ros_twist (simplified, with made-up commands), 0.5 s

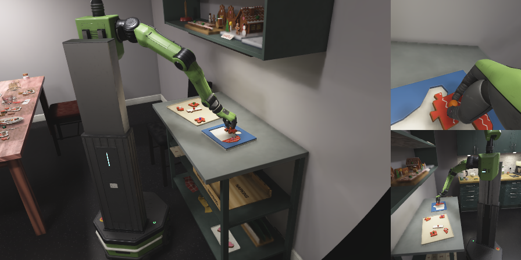R 62 -684 64, 21 -9 -97, -24 -97 3, 4, tips 15 34 124, 15 61 125, 7 44 70, -10 40 62. Base. Camera -1476 -725 835, 88 14 -45, 14 -99 -5

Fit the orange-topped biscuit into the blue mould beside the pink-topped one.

twist: {linear: {x: -0.011, y: -0.007, z: -0.030}, angular: {x: 0.04, y: 0.00, z: 0.05}}
gripper: {position: 0.000}
thumb: {thumb_x: 0.000, thumb_y: 0.000, thumb_z: 0.000}
index: {index_x: 0.000, index_y: 0.000, index_z: 0.000}
middle: {middle_x: 0.000, middle_y: 0.000, middle_z: 0.000}
ring: {ring_x: 0.000, ring_y: 0.000, ring_z: 0.000}
cmd_vel: {linear: {x: 0.000, y: 0.000}, angular: {z: 0.000}}
